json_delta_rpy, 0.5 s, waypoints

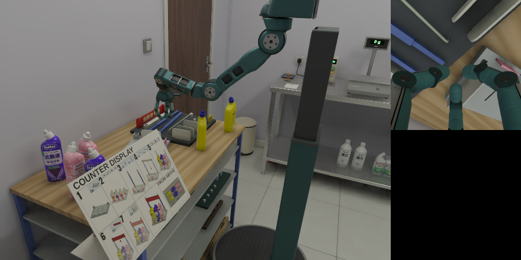R 604 -15 135, 0 7 -100, -27 96 7, 22, tips 0 -19 153, 17 10 152, -17 10 153. Base. Camera -140 1268 718, 37 -84 -41, -91 -41 2

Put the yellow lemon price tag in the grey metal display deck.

{"arm": {"position": {"x": -72.0, "y": -189.1, "z": -10.0}, "rotation": {"roll": -0.7, "pitch": 4.5, "yaw": 6.0}, "thumb": {"thumb_x": 0.0, "thumb_y": -0.4, "thumb_z": -0.1}, "index": {"index_x": 0.0, "index_y": -0.3, "index_z": 0.0}, "middle": {"middle_x": -0.2, "middle_y": -0.3, "middle_z": -0.1}}, "base": {"forward": -0.2, "left": 0.0, "turn_left": 0.0}}
